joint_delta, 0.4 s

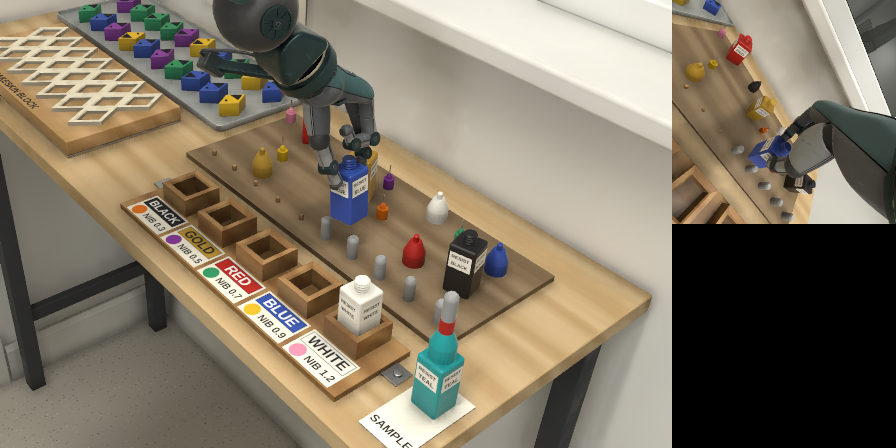R joints -2 53 99 -11 -21, 668 22 110, 7 -21 -98, 95 31 0, 15, tips 15 26 125, 15 70 126, 6 44 71. Torso joints 757. Camera 208 -632 606, 46 67 -58, 84 -53 6

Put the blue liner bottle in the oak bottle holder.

R558442647413525485t500503499i500497500m500500500
